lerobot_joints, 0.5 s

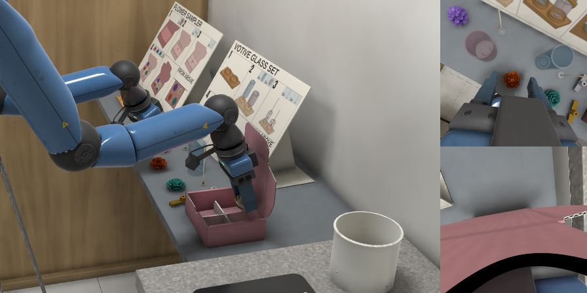R joints -22 20 78 -5 -81 14, 594 -30 83, 31 4 -95, 14 -99 1, 47. L joints 12 -12 112 -8 -74 17, 445 321 73, 40 21 -89, 47 -88 0, 63. Torso joints 800. Base. Camera 220 -1407 848, 20 89 -41, 98 -20 5
{"right_j1.pos": -21.7, "right_j2.pos": 20.2, "right_j3.pos": 78.0, "right_j4.pos": -4.7, "right_j5.pos": -80.6, "right_j6.pos": 13.8, "right_grip.pos": 50, "left_j1.pos": 11.8, "left_j2.pos": -11.9, "left_j3.pos": 112.2, "left_j4.pos": -7.6, "left_j5.pos": -74.2, "left_j6.pos": 16.9, "left_grip.pos": 67, "t1.pos": 800.3, "forward.pos": 0.0, "left.pos": 0.0, "turn_left.pos": 0.0}

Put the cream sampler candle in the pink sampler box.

{"right_j1.pos": -21.0, "right_j2.pos": 20.8, "right_j3.pos": 71.4, "right_j4.pos": -4.0, "right_j5.pos": -74.7, "right_j6.pos": 13.6, "right_grip.pos": 48, "left_j1.pos": 11.8, "left_j2.pos": -11.9, "left_j3.pos": 112.2, "left_j4.pos": -7.6, "left_j5.pos": -74.2, "left_j6.pos": 16.9, "left_grip.pos": 67, "t1.pos": 800.3, "forward.pos": -0.1, "left.pos": -0.1, "turn_left.pos": 0.0}
